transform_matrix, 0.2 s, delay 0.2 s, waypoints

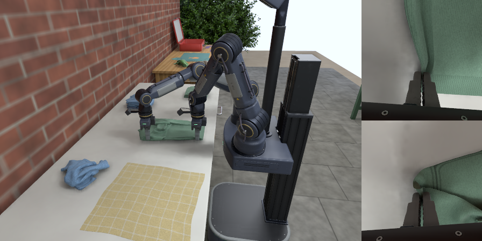R 569 131 824, 0 0 -100, 18 -98 0, 4. L 313 94 819, 0 -1 -100, 0 -100 1, 2. Base. Camera 196 1135 1457, 17 -87 -46, -98 -18 -3
right matrix: 0.983 0.181 0.000 0.569 0.181 -0.983 -0.003 0.131 -0.001 0.003 -1.000 0.824; gripper: 0.004
left matrix: 1.000 -0.003 -0.002 0.313 -0.003 -1.000 -0.005 0.094 -0.002 0.005 -1.000 0.819; gripper: 0.002
base: 0.000 0.000 0.000

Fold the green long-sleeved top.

right matrix: 0.982 0.188 0.000 0.569 0.188 -0.982 0.002 0.109 0.000 -0.002 -1.000 0.852; gripper: 0.002
left matrix: 1.000 0.005 0.005 0.313 0.005 -1.000 0.003 0.085 0.005 -0.003 -1.000 0.835; gripper: 0.000
base: 0.000 0.001 0.000
